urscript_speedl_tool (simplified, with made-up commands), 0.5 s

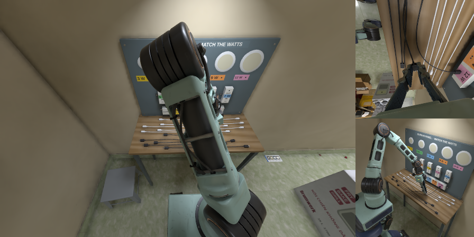R 242 591 460, 35 93 13, -34 0 94, 16. Base. Camera 683, 0 72 69, 100 0 0

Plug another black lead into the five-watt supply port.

speedl(in_tool([0.064, 0.092, -0.055, -0.26, 0.02, -0.66]), a=5)
rq_move(240)
set_base([0.000, 0.000, 0.000])
